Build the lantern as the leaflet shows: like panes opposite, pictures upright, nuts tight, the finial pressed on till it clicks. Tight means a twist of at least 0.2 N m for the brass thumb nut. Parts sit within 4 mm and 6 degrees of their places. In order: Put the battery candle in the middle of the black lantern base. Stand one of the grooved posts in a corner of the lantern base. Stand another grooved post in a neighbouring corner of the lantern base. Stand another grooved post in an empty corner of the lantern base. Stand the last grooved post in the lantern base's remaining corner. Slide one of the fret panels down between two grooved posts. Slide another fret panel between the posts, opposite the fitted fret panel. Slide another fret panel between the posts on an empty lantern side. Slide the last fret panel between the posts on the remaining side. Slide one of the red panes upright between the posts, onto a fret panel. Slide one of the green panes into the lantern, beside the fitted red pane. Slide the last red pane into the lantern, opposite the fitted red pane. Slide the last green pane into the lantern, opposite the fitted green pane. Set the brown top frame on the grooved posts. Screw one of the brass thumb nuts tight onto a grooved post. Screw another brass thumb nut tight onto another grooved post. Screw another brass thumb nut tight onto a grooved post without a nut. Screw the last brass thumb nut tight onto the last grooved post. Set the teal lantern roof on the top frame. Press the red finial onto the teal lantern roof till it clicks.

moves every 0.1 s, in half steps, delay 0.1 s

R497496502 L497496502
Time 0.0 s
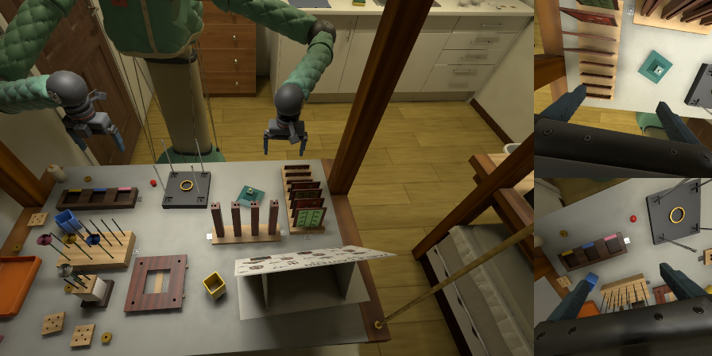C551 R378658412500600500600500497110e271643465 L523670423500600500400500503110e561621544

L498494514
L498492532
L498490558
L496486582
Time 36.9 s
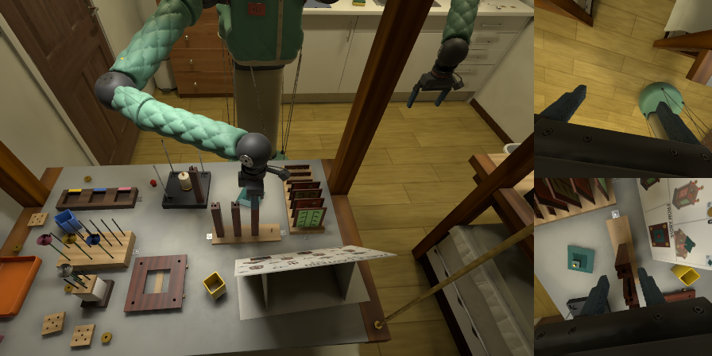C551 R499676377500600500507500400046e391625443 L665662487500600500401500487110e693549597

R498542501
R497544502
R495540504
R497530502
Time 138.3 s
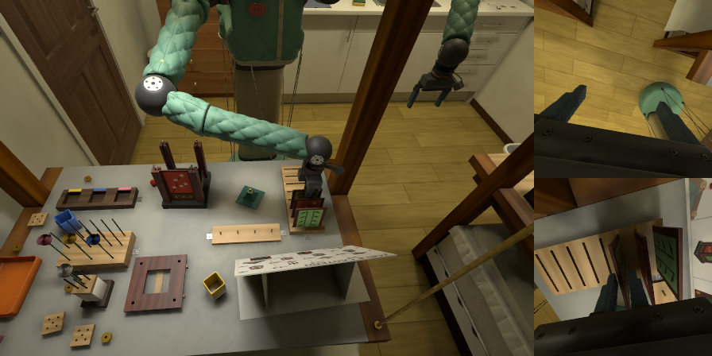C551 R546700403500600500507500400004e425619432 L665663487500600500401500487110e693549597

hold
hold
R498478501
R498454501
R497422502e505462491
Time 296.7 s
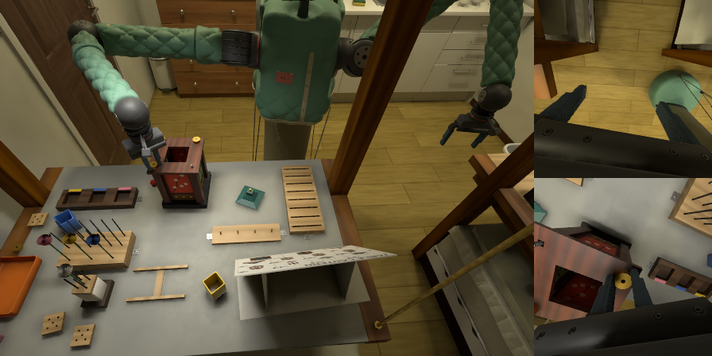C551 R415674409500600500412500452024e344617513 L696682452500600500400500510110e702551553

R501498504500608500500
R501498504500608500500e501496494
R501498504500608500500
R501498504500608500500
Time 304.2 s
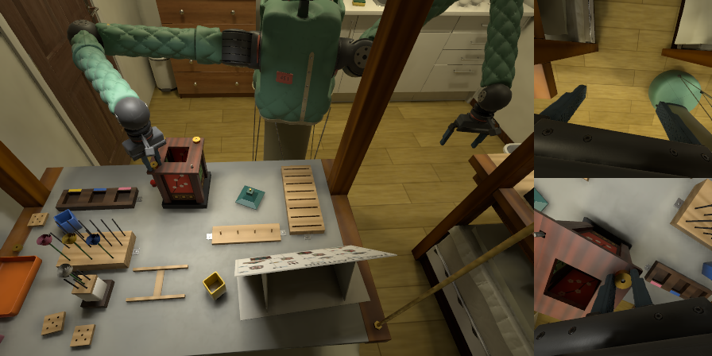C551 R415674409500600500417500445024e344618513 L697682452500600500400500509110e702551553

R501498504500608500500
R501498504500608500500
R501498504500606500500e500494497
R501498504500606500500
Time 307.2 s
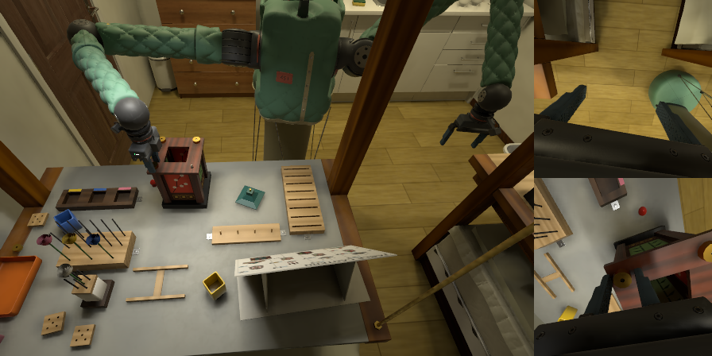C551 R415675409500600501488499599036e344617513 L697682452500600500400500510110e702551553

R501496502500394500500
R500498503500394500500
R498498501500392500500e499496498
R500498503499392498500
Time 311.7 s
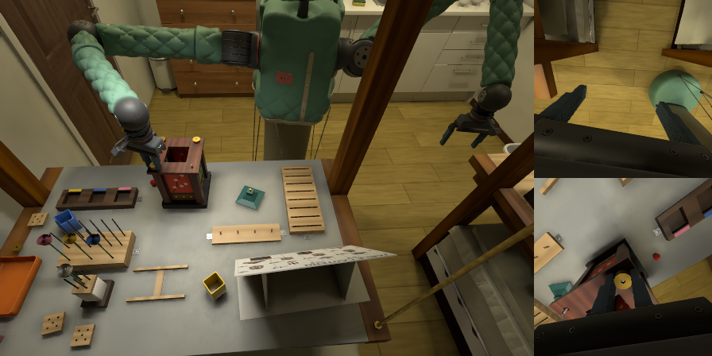C551 R415675409500600500414500550024e344617513 L696682452500600500400500510110e702551553

R502498506500604500500
R502498506500606500500
R502498506500604500500e502496493
R502498503500608500500
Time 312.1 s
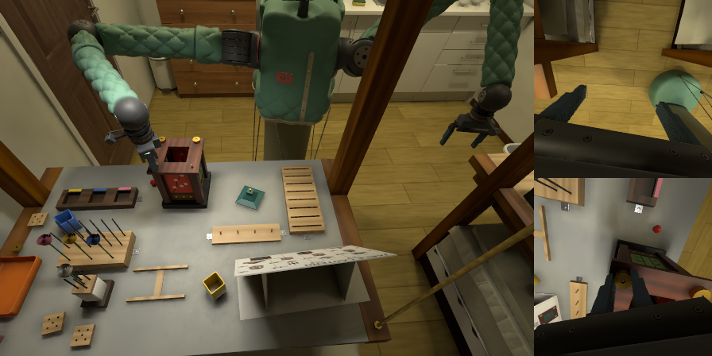C551 R415675409500600500472500596024e344617513 L696682452500600500400500510110e702551553

R502498503500598500500
R502498503500566500500
hold
hold
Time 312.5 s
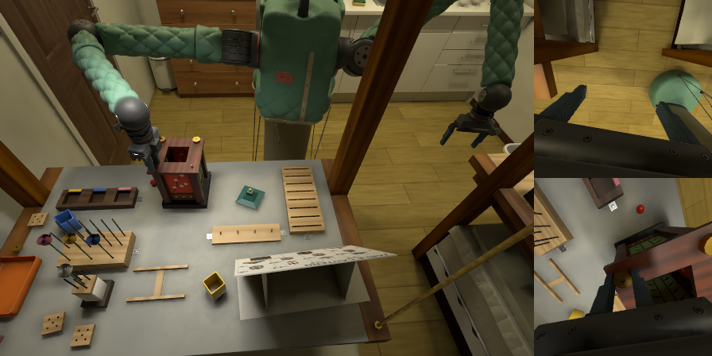C551 R415675409500600500518500598026e344617513 L697682452500600500400500510110e703551553

hold
R500498503502502499510
hold
hold
R500496503
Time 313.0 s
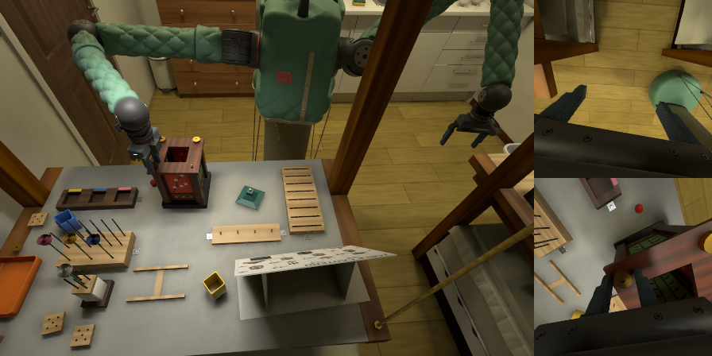C551 R415675409500600501519499598036e344617513 L697682452500600500400500510110e703551553

hold
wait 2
R498474501498500501510
R490452497498496501500e502486499
R462446487500484500500e501486504
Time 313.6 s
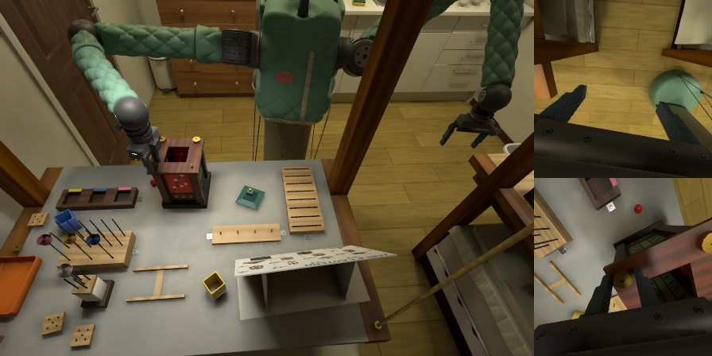C551 R415671409500600500519500598046e344616513 L696682452500600500400500510110e702551553

R432456475500470500500
R409480465500462500500
R396504460500458500500
R396518460500458500500
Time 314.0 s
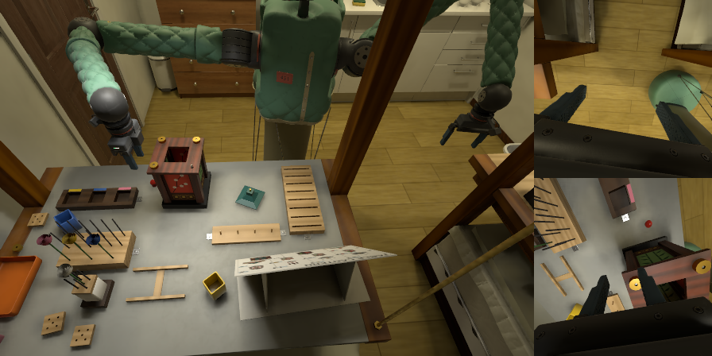C551 R400665403500600500497500600046e343617515 L697682453500600500400500509110e702551553

R398522461498458501500
R401524461498458501500e501498489
R399524460500458503500e502492483
R399522460500458503500e503492478
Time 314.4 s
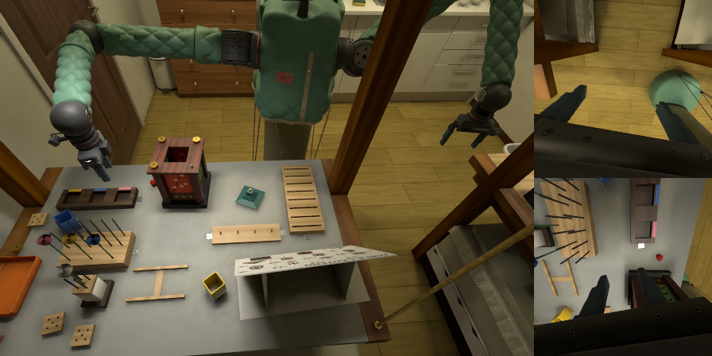C551 R378670394501600501466500594046e343618514 L696682452500600500400500509110e702551553

R401524461498458501500e503494475
R399524460498458501500e505488471
R401524461498458501500
R399522460498458501500
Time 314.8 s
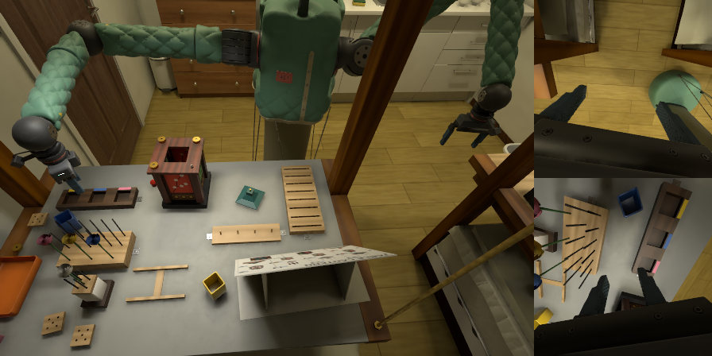C551 R357676385501600501439500580046e344616509 L696682452500600500400500509110e702551553

R402524460498458501500
R402528460498458501500
R403532462500458503500
R406538462498460504500e515490435
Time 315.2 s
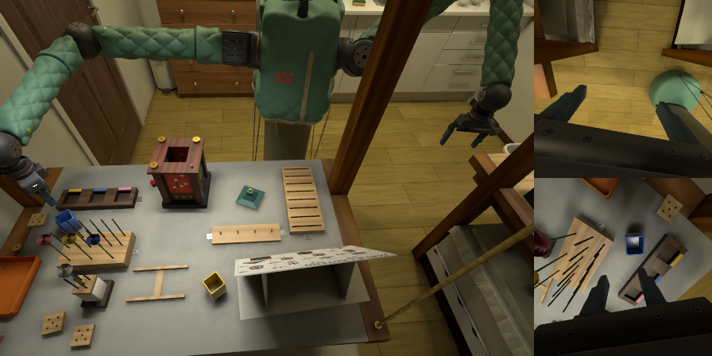C551 R335682376501600501418500557046e346616499 L696682452500600500400500510110e702551553

R408544461497462502500
R409548462498462501500
R413552464498462501500
R413556464498462501500
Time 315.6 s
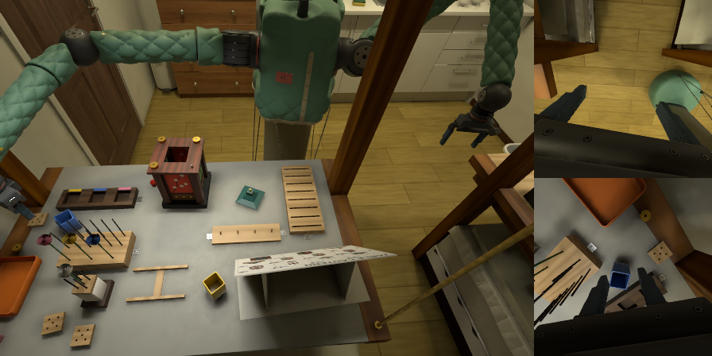C551 R316692368501600501405500532046e350616485 L696682452500600500400500509110e702551553

R417562466498464501500
R427572469500468503500
R442578475498474504500
R466570486500484503500
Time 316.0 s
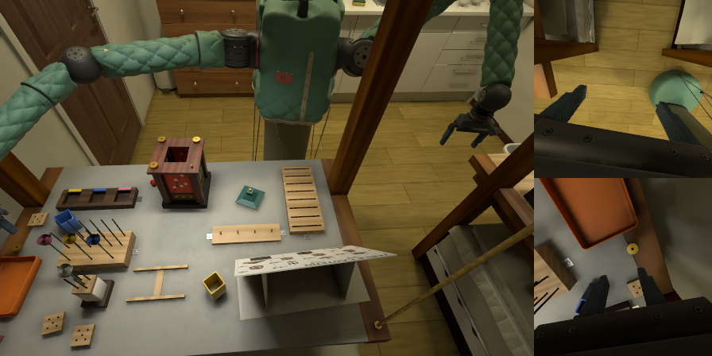C551 R299707360501600501400501508046e357625468 L696682452500600500400500510110e702551553

R486554496498494501500
R498528501
hold
hold
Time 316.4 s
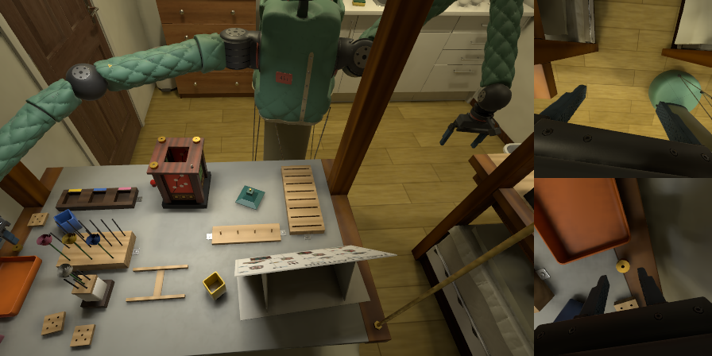C551 R295717359500600500400500503046e358630464 L696682452500600500400500510110e702551554

hold
hold
hold
R503496500
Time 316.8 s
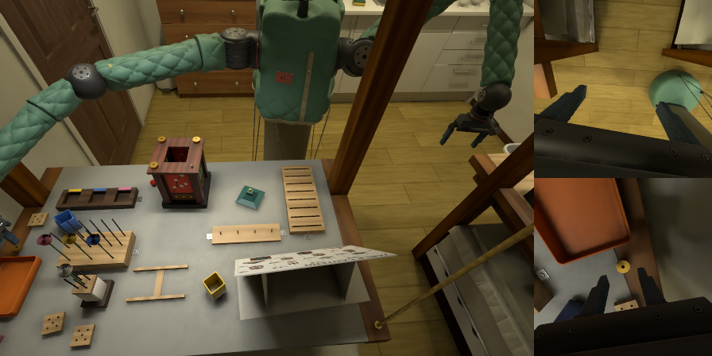C551 R295717359500600500400500503046e358630464 L696682452500600500400500509110e702551553

R504494499
hold
R504494502
hold
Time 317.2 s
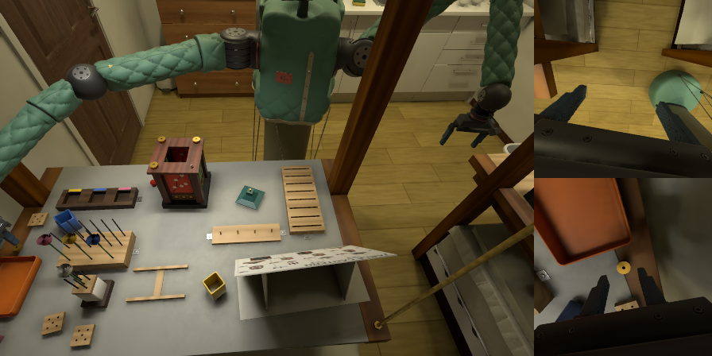C551 R295717358500600500400500503046e359630464 L696682452500600500400500510110e702551554

hold
R501510504
R501526504
R501538504
R502542503
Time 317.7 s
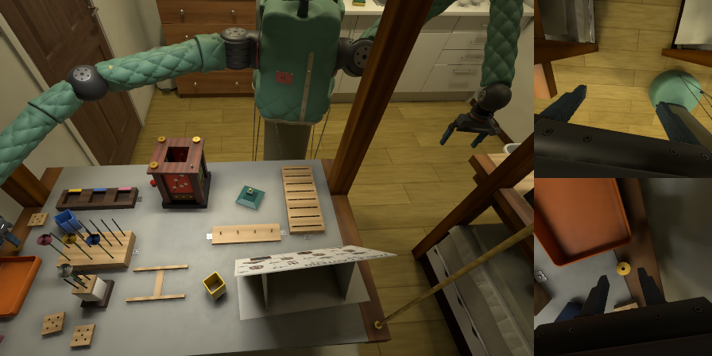C551 R295721359500600500400500503046e359633463 L696682453500600500400500509110e702551554

R502538503
R502528503
R501514504
Re510504484
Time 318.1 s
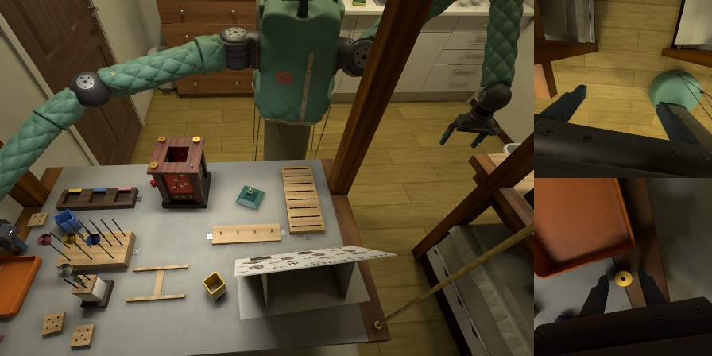C551 R295729359500600500400500503046e360637461 L696682452500600500400500510110e702551554

hold
hold
hold
hold
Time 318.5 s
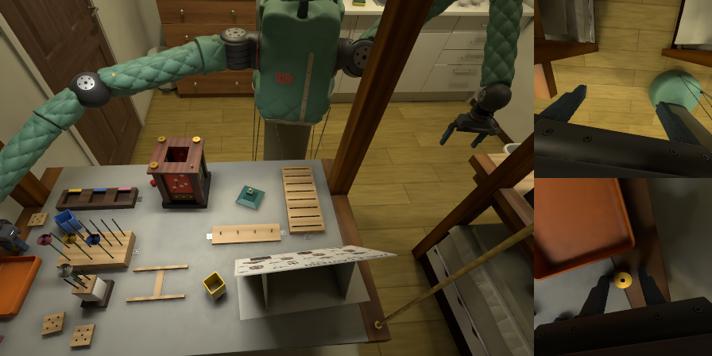C551 R295730359500600500400500503046e360636461 L696682452500600500400500509110e702551554

hold
R504494502500498500464
hold
hold
hold
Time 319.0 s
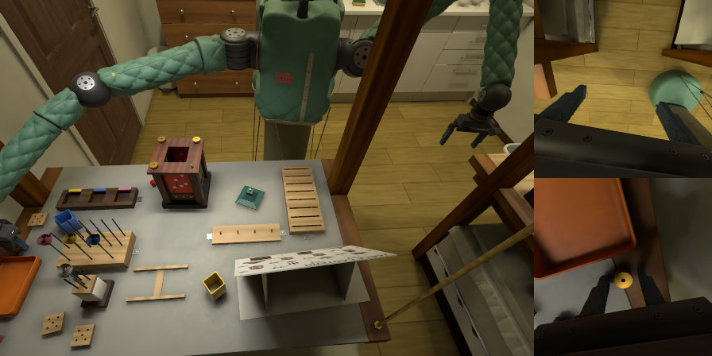C551 R295729359500600500400500502026e360636461 L696682452500600500400500510110e702551554

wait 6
R502494503
hold
hold
hold
R502470503
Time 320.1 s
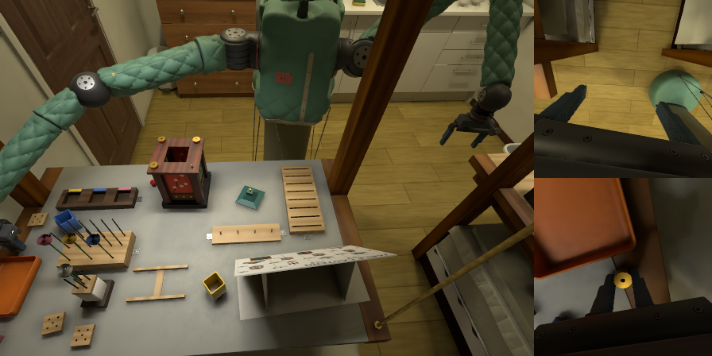C551 R295729359500600500400500502026e360636461 L696682452500600500400500509110e702551554

R502442503
R502412503
R508396504500498500500
R529392510500484500500
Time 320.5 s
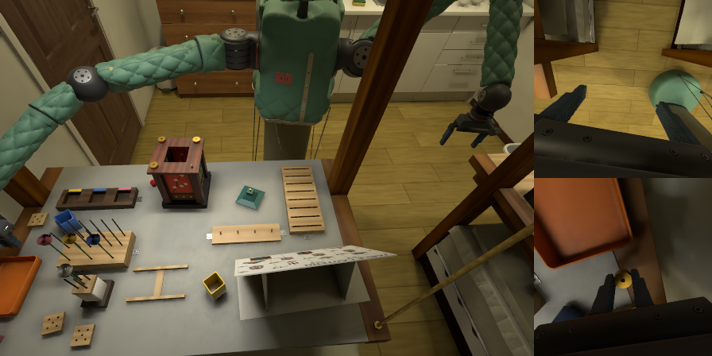C551 R295717359500600500400500502026e357628466 L696682452500600500400500509110e702551554

R553402519500466500500
R575418527500452500500
R589430529502442499500e478462566
R595444532502438499500
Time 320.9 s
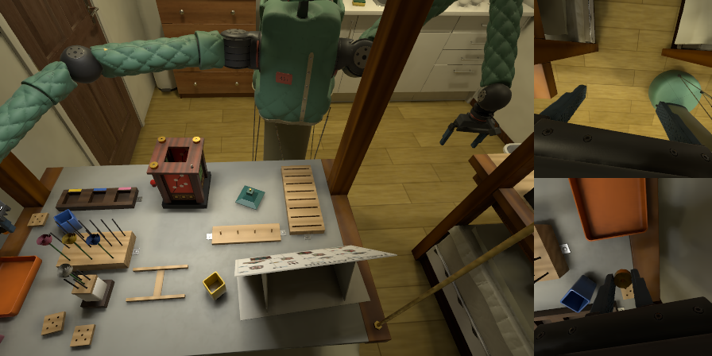C551 R307699363499600499403499476026e351618482 L696682453500600500400500509110e702551554

R600446530502434499500
R600450533502434499500
R600448533502434499500
R603450536502432499500
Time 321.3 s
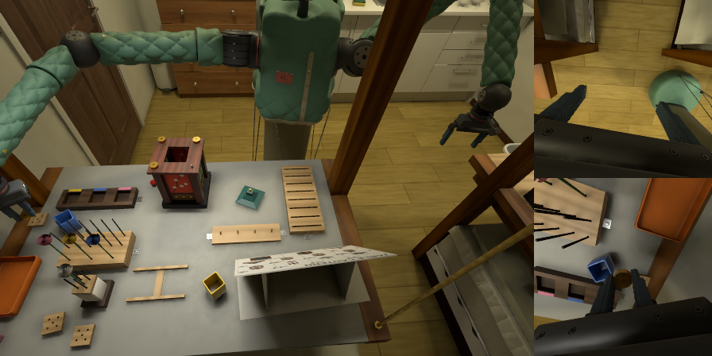C551 R327688370499600500424499435026e347616495 L696682452500600500400500510110e702551553

R603454533502432499500
R603460533502432499500e495494529
R604466535502432499500
R606466534502432499500
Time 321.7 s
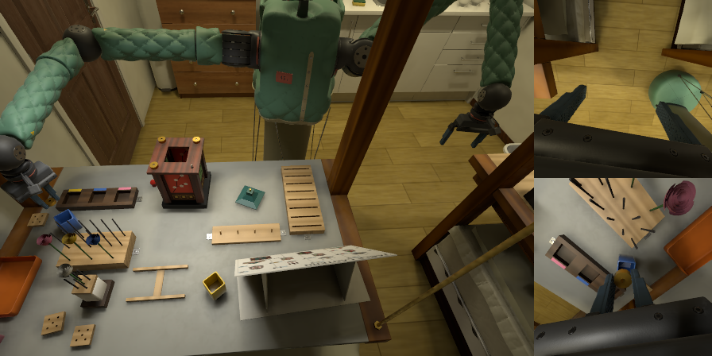C551 R348679377499600500464499407026e345616504 L696682453500600500400500510110e702551553

R607468535502430499500
R608470537502428499500
R607470535502428499500e499492508
R607470535503430498500
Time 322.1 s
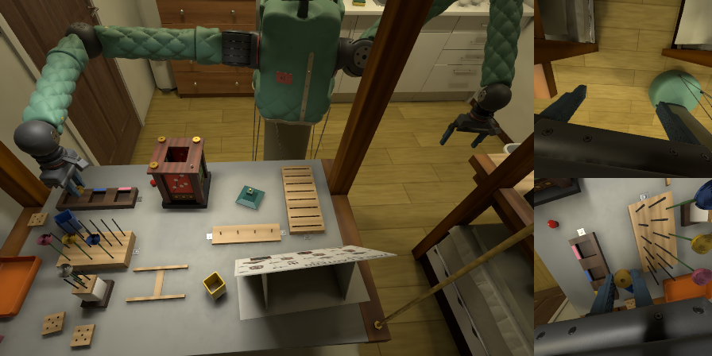C551 R369673384499600499514500401026e344617509 L696682452500600500400500510110e702551553

R607468535503430498500
R608470537502428499500
R607470535502428499500
R607474535502428499500e505482481
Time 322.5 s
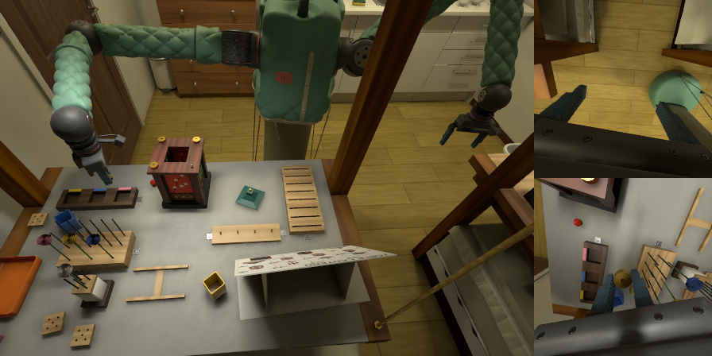C551 R391667391499600500560500420026e344616508 L696682452500600500400500510110e702551553

R608476537502428499500e505480478
R608482537500428497500e507480474
R611490537502428499500e508480465
R610494535502428499500e510478458
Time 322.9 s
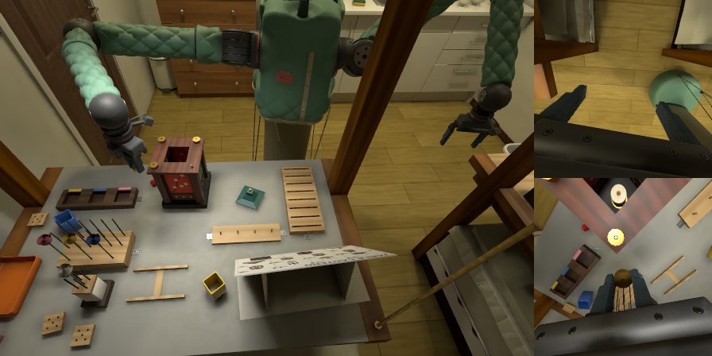C551 R413663399500600500592500461026e346612504 L697682452500600500400500510110e702551553

R610498535502428499500e511478456
R608500537502426499500e514476450
R603500536502430499500e518476445
R584500528502444499500e515476452
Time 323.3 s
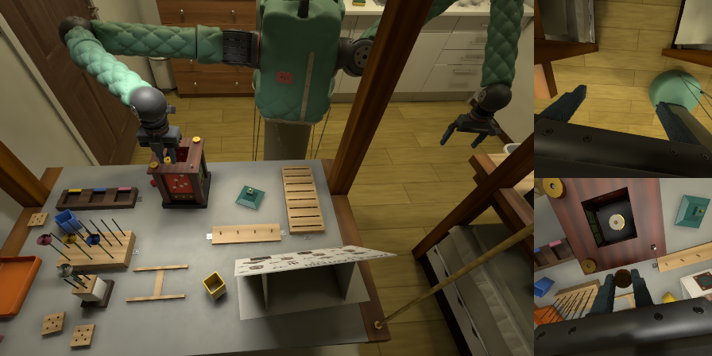C551 R436663406499600500599501512026e348607495 L697682452500600500400500510110e702551553

R560500521500460497500
R531500514500478497500
hold
R500498503
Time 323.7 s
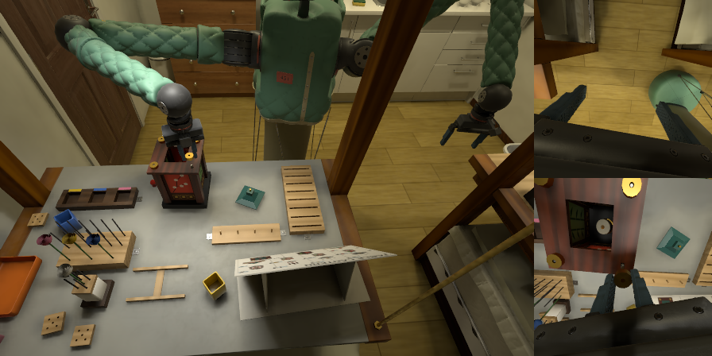C551 R446663410500600500593500536026e350605491 L697682452500600500400500510110e702551553

hold
hold
hold
R497500502
hold
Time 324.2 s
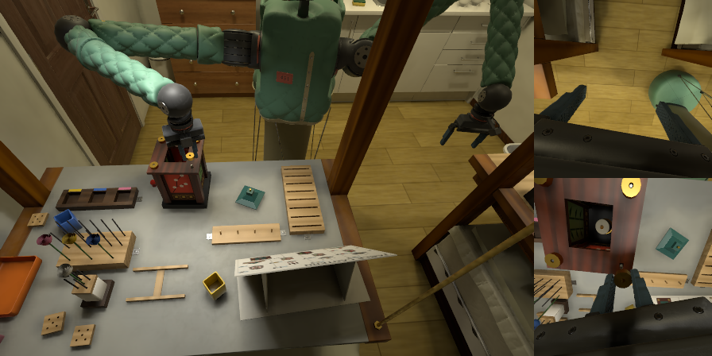C551 R446664410500600501593500536026e350605491 L697682452500600500400500509110e702551553

R497500502
hold
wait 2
R498510501
R497524500
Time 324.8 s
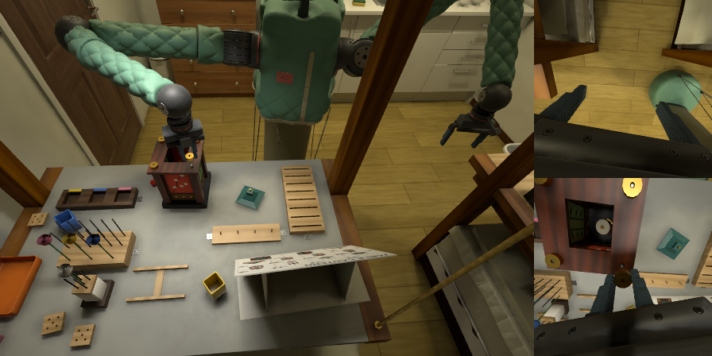C551 R446665410500600501593500536026e350606491 L697682452500600500400500510110e702551553

R497530500
R498528501
R500518503
R498506504
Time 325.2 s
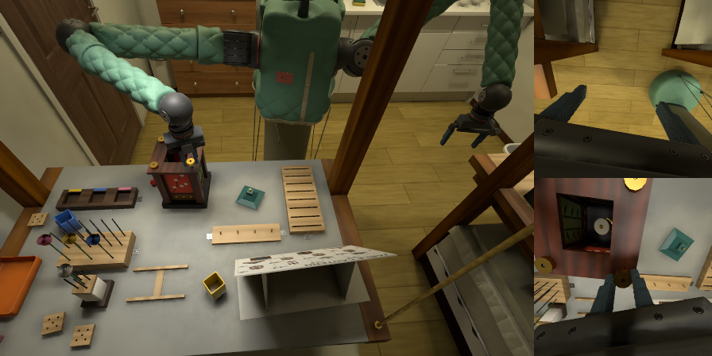C551 R446671410500600501593500536026e349608490 L697682452500600500400500510110e702551553

R498502504
R500504503
R498508501
R498510501
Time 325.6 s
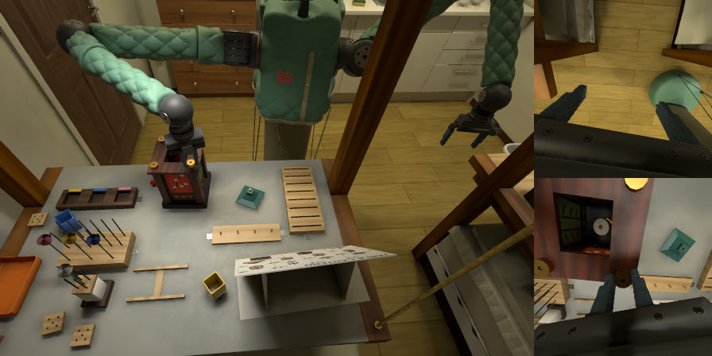C551 R446672410500600501593500536026e349609490 L697682453500600500400500509110e702551553

hold
hold
hold
R500500503
R500504503498508501500
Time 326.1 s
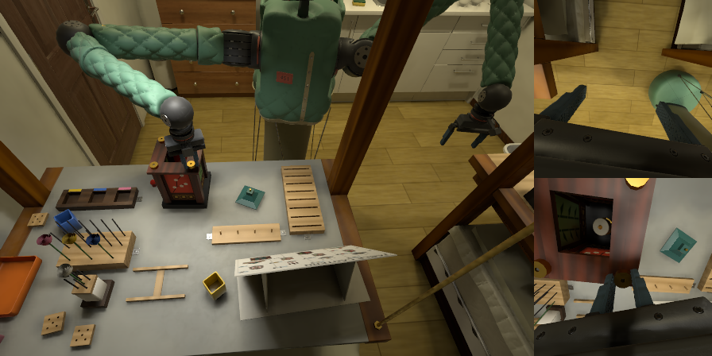C551 R446673410500600501593500536026e349609490 L697682452500600500400500510110e702551553

R498504501498544501500e503490495
R498500501500582500500
R498500501500604500500
R498500501500606500500e500494497
